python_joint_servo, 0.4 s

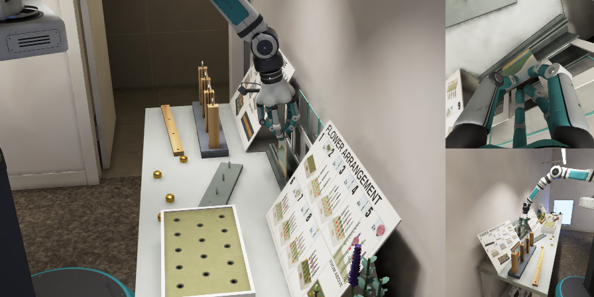R joints 28 67 73 3 28 -10, 668 -316 161, 20 -7 -98, 91 -34 21, 17, tips 0 -17 147, 35 -11 147, 9 13 147, -9 13 147, -35 -11 147. Torso joints 882. Base. Camera -77 -1439 784, 40 80 -45, 89 -45 -2
arm.servo_j([0.490, 1.168, 1.272, 0.059, 0.488, -0.178])
arm.gripper.move(0.017)
arm.move_thumb(0.000, -0.017, 0.147)
arm.move_index(0.035, -0.011, 0.147)
arm.move_middle(0.009, 0.013, 0.147)
arm.move_ring(-0.009, 0.013, 0.147)
arm.move_little(-0.035, -0.011, 0.147)
torso.move(0.882)
base.move(0.000, 0.000, 0.000)

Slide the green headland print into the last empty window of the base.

arm.servo_j([0.491, 1.198, 1.253, 0.061, 0.477, -0.181])
arm.move_middle(0.009, 0.013, 0.146)
arm.move_ring(-0.009, 0.014, 0.146)
